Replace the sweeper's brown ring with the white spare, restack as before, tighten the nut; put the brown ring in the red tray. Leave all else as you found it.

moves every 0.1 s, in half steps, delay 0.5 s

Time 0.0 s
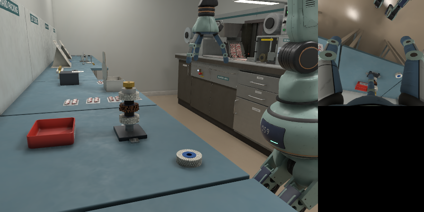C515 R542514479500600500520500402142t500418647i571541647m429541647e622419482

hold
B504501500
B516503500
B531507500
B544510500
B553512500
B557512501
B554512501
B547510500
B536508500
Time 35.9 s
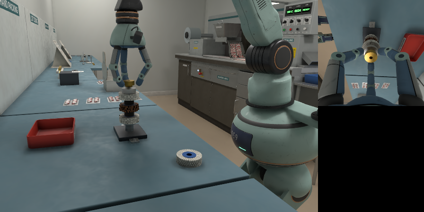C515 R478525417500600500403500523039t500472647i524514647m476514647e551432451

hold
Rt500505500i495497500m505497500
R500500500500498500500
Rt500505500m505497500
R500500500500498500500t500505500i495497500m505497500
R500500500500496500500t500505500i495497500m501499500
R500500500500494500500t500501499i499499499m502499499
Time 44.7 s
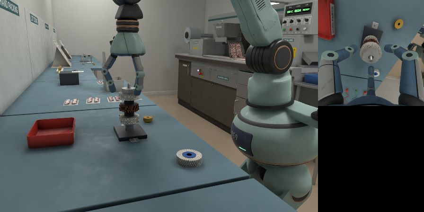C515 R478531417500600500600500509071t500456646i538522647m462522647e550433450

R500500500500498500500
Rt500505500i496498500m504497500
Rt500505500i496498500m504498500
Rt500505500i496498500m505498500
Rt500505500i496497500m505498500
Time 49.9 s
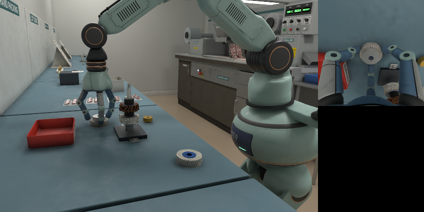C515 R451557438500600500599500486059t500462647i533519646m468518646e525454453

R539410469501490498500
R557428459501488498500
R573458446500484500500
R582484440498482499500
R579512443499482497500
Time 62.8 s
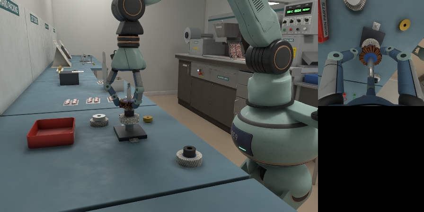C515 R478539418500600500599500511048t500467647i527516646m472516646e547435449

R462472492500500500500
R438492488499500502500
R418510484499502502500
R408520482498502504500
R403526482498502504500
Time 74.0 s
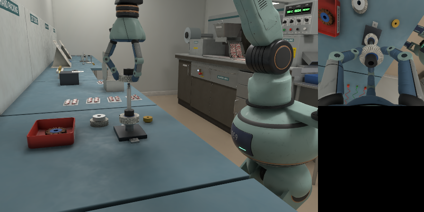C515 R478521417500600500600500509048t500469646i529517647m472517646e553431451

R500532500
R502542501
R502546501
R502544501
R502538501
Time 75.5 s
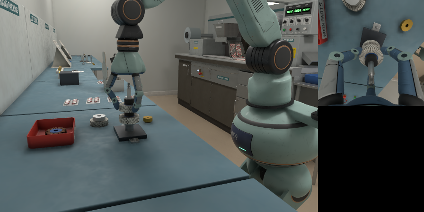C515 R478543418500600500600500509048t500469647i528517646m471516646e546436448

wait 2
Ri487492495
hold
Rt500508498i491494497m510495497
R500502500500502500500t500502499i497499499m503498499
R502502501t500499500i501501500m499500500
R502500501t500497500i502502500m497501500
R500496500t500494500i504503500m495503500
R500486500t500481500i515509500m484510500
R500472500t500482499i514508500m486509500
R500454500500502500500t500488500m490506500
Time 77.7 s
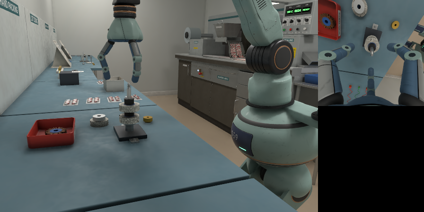C515 R475521420500600500600500505086t500449647i544525647m456525647e551432452

R475586518499506502500
R487578510
R493568506
R497558501502502501500
R500546500
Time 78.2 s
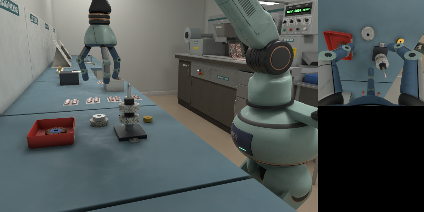C515 R455527435501600500600499490086t500449647i544525647m456525647e536442454

R500532500
R502520501
R500510500
hold
hold
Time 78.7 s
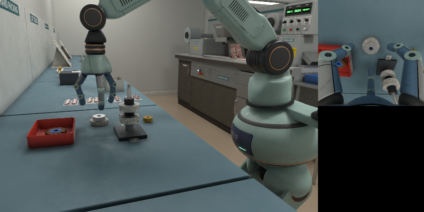C515 R451547438501600500599499487086t500449647i544525647m456525647e528450454

R500502500t500501500i499499500m501500500
R500510500t500505500i496498500m504498500
R500520500
R500526500t500505500i496498500m504498500
R502528501t500505500i496497500m504498500
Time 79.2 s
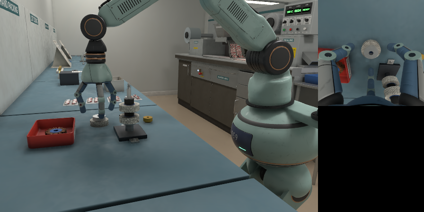C515 R451552438500600500599500487086t500449647i544525647m456525647e527452453

R502524501t500505500i496497500m504497500
R500518500t500505500i496497500m504497500
R500514500t500506500i495498500m504497500
R500510500t500506500i495498500m505498500
Rt500506500i495498500m505498500
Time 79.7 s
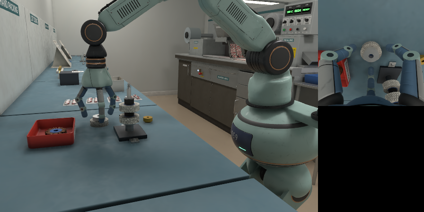C515 R451557438500600500599500487077t500454647i540523647m459523647e526453453

Rt500506500i495497500m505498500
Rt500506500i495497500m505497500
Rt500506500i495497500m505497500
Rt500506500i495497500m505497500
Rt500502499i499499499m501499499
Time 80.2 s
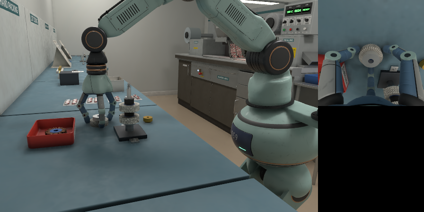C515 R451561438500600500599500487062t500462647i534520647m465520647e525455453

Rt500506498i494496498m506496498
Rt500510496i488493495m512493495
R500488500t500512496i485491495m515491495
R500474500
R500454500
R501436498500498500500
R503418497
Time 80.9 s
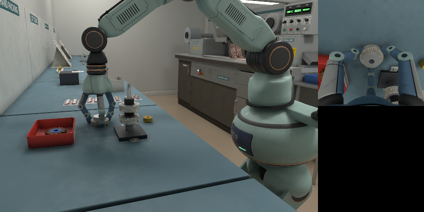C515 R451561438500600500599500487050t500469647i529517647m470517647e525455453

R507404494500498500500
R513396490500496500500
R520400485500494500500
R533404475500492500500
R548416464501490498500
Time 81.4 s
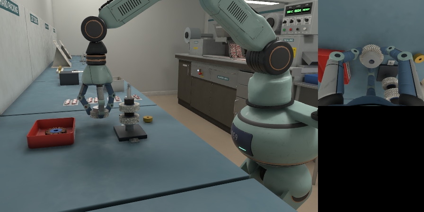C515 R451551438500600500599500487048t500470647i528516646m471517646e528451453

R561448454501488498500
R570474449498486499500
R566494452498486499500
R558502455500486500500
R545508465501488498500
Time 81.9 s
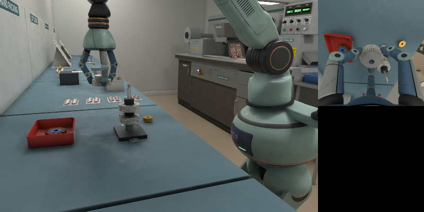C515 R456525434499600500600501492048t500470647i528516646m471517646e538441454

R535512474499490497500
R522516485
R509514493500498500500
R503508499
hold
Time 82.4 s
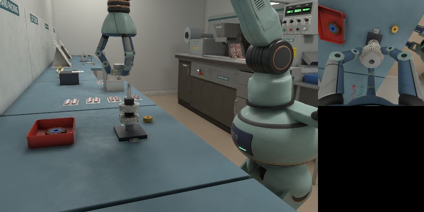C515 R473518421499600500600501504048t500470647i528516646m471517646e551432452

hold
hold
R496502498
R494508499
R496516500
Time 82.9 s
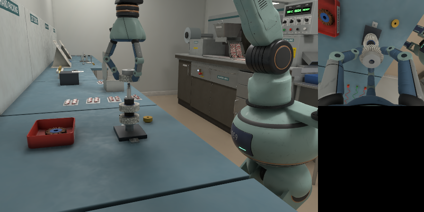C515 R479521418500600500600500509048t500470647i528516646m471517646e553431451

R500520500
R500520500
R500522500
R500524500
R500526500
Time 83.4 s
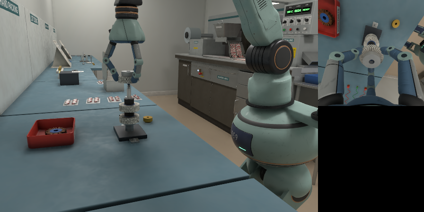C515 R478523418500600500600500509048t500470647i528516646m471517646e552431451

R500526500
R500526500
R500520500
R500512500
R500506500
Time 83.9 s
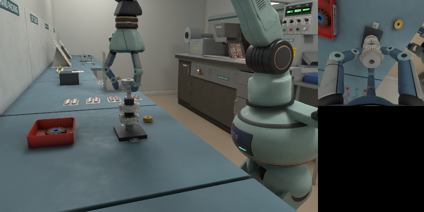C515 R478529417500600500600500509048t500470647i528516646m471517646e550433450

hold
hold
Rt500506498i493496498m507496498
R500500500500502500500t500501500i499500500m501500500
Rt500498500i502501500m498501500
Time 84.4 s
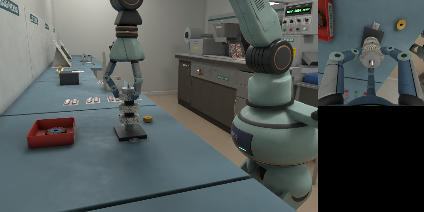C515 R478534417500600500600500509048t500470647i528516646m471517646e549434449

R500496500t500496500i504502500m496502500
R500486500t500491500i506504500m493503500
R500474500t500491500i506503500m494503500
R500456500t500495500i503501500m498501500
R502442505500502500500i501500500
R514444532500506500500
R527458564500512500500
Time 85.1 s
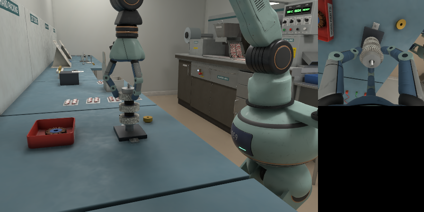C515 R478534418500600500600500508052t500467647i530518647m469518646e549434450

R537480586500516500500
R541504592501518498500
R538540579501516498500
R529570565500514500500
R519586543500510500500
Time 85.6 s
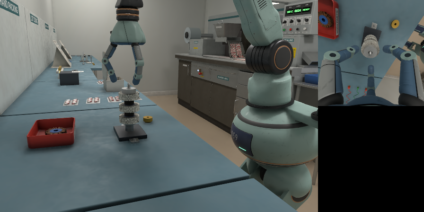C515 R479522420500600500600500506064t500460647i535520647m465520646e554430452

R512592527501506498500
R507586514
R506574507502502501500
R503562503
R501548503
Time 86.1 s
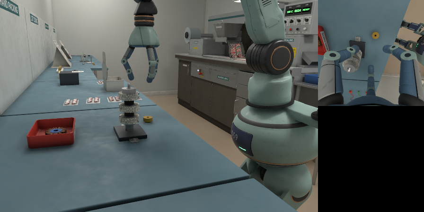C515 R489528441500600499600500491064t500460647i535520647m465520647e563425460

R500534500
R502524501
hold
R500502500
hold
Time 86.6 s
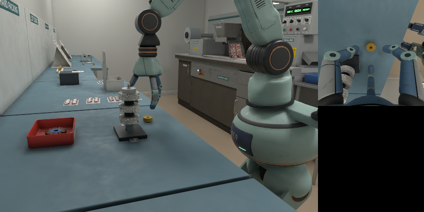C515 R491549446500600500599500488064t500460647i535520647m465520647e554429459

hold
hold
R500508500t500505500i496498500m504498500
R500516500
R500520500t500505500i496498500m504498500
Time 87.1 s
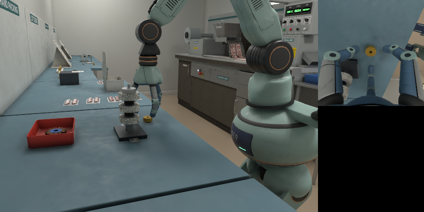C515 R491555446500600500599500488064t500460647i535520647m465520647e551431458

R500520500t500505500i496498500m504498500
R500518500t500505500i496498500m504498500
R500514500t500505500i496498500m504498500
R500510500t500505500i496497500m504498500
R500506500t500505500i496497500m504497500
R500504500t500505500i496497500m504497500
Rt500505500i496498500m504497500
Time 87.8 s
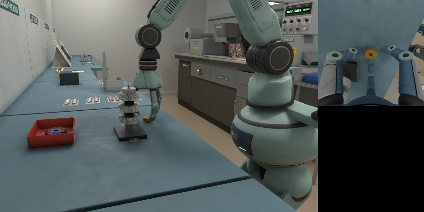C515 R491558446500600500599500488054t500466647i531518647m470518646e548433458

Rt500505500i496498500m504498500
Rt500505500i496498500m504498500
Rt500505500i496498500m504498500
R500498500t500505500i496498500m504498500
R500488500t500503500i496498500m504498500
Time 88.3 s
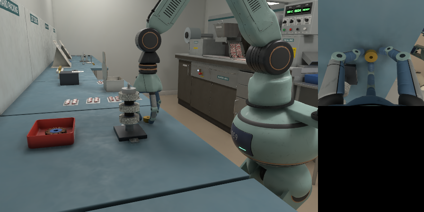C515 R491561446500600500599500488039t500474647i525514647m475514646e547434457

R500474500500498500500t500504498i496497498m504498498
R500456500500496500500t500509495i488493494m512493494
R500438500500494500500t500515492i481489489m519489489
R499420497500494500500t500516492i479488488m520489489
R496408494498494499500
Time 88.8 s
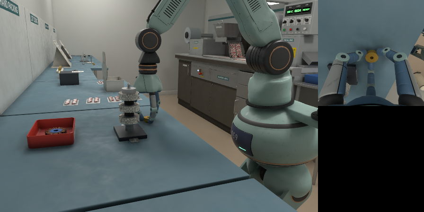C515 R491561446500600500599500488028t500480647i520512647m480512647e547434457

R495400487498492499500
R491398481501492498500
R484402467501488498500
R477414453500486500500
R471444435500482500500
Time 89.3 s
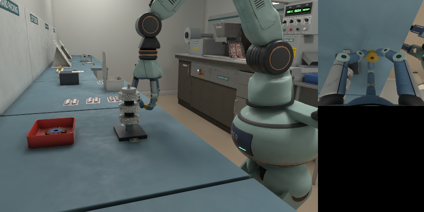C515 R491547445500600500600500492024t500482646i519511646m482510646e555429459

R469470426500480500500
R468492427500482500500
R471504435498484499500
R478510449498486499500
R484512461499488502500
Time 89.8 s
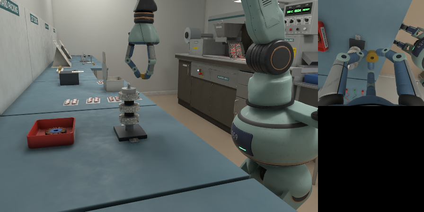C515 R487521438500600500600500501024t500482646i519511646m482510646e564425460

R490514478499492502500
R496514489500494500500
R499508497
R500502500
hold
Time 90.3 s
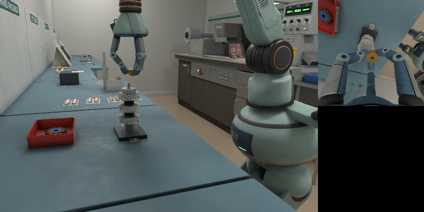C515 R480518421501600500598499518024t500482646i519511646m482510646e555429453

hold
R498504499t500514493m519491490
R496508498
R496510498
R500512500
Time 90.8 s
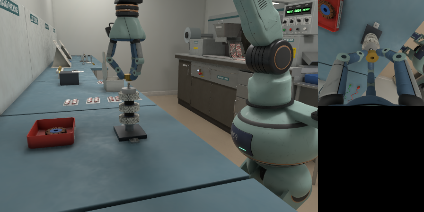C515 R478521417500600500598500522024t500482646i519511646m482510646e553431451

R500512500
R500512500
R500510500
R500506500
hold
hold
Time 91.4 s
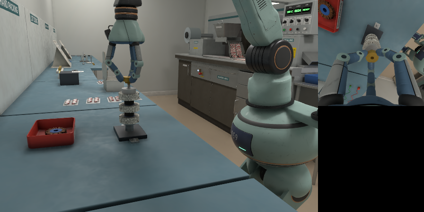C515 R478523417500600500598500522024t500482646i519511646m482510646e552432451

R499502502500514500500
R499502502500532500500
R499502502499564502500
R501502503499592502500
R500502504500608500500
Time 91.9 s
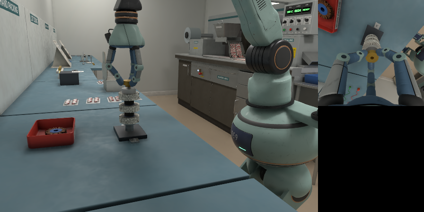C515 R478525417500600500598500522024t500482646i519511646m482510646e551432451

R500502504501608498500
R501502503500610500500
R503502503500610500500
R503502503500610500500
R504502502500610500500
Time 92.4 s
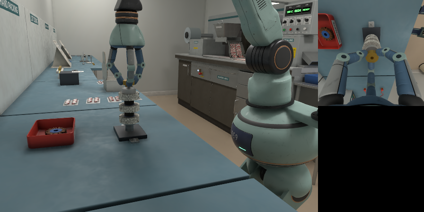C515 R478525418500600500595500468024t500482646i519510646m482511646e551432451

R504502502500612500500
R504502502501612498500
R504502500501610498500
R504502500500608500500
R503502499500608500500
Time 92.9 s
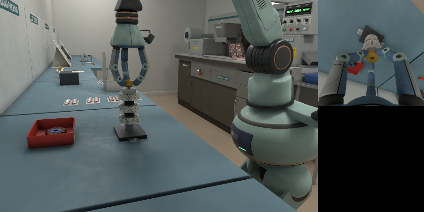C515 R478525418500600499523500403024t500482646i519511646m483511646e552432451

R503502497501608498500
R503502497501610498500
R502502496500610500500t501514494i478490488m518490490
R502502496500610500500
R502502496500608500500
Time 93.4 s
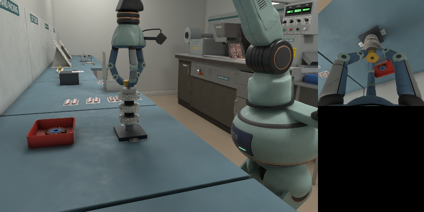C515 R479525418500600499428499431024t500483646i519511646m483511646e552431451

R499502497500608500500
R499502497500610500500
R499502497501610498500
R497502497501608498500
R496502498500608500500
